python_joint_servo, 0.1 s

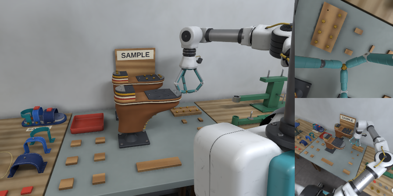R joints 127 38 -116 68 -68 89 40, 682 -235 135, 0 -1 -100, -97 24 0, 9, tips 0 -10 167, 9 5 167, -10 6 167. Torso joints 210. Base. Camera -76 247 485, 87 -32 -38, -34 -94 0
arm.servo_j([2.208, 0.660, -2.030, 1.191, -1.194, 1.550, 0.693])
arm.gripper.move(0.009)
arm.move_thumb(0.000, -0.010, 0.167)
arm.move_index(0.009, 0.005, 0.167)
arm.move_middle(-0.010, 0.006, 0.167)
torso.move(0.210)
base.move(0.000, 0.000, 0.000)

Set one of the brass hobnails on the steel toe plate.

arm.servo_j([2.275, 0.641, -1.995, 1.296, -1.158, 1.598, 0.818])
arm.gripper.move(0.000)
arm.move_thumb(0.000, -0.009, 0.166)
arm.move_index(0.007, 0.004, 0.166)
arm.move_middle(-0.007, 0.005, 0.166)
